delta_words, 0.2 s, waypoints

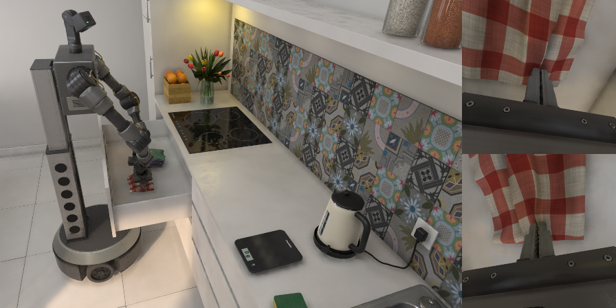R -490 1299 1787, -10 96 26, 93 0 37, 3. L -568 1301 1929, -14 98 -15, -91 -18 -37, 1. Base. Camera 1323, 3 50 87, 100 -6 0

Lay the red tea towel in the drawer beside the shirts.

R up 5 tipleft 1 close 1 L right 1 up 7 close 1 B500500500
